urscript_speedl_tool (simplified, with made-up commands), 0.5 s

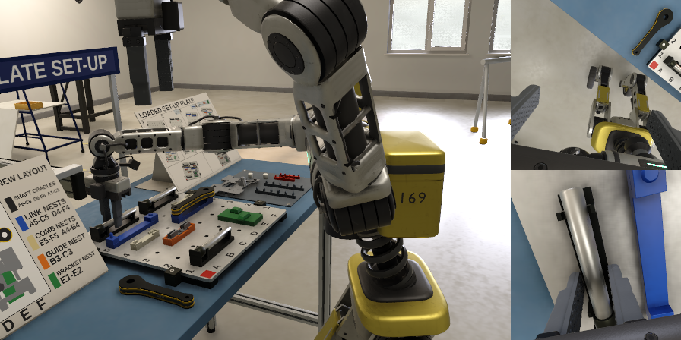R -388 488 1099, -1 100 0, 89 1 -46, 26. L -143 90 649, 0 100 0, 6 0 100, 110. Base. Camera 1403, -1 31 95, 100 4 0

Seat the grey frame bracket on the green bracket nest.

right: speedl(in_tool([0.015, 0.003, -0.072, 0.00, 0.00, -0.05]), a=5)
right: rq_move(195)
left: speedl(in_tool([0.000, 0.000, 0.000, 0.00, 0.00, 0.00]), a=5)
left: rq_move(0)
set_base([0.000, 0.000, 0.000])
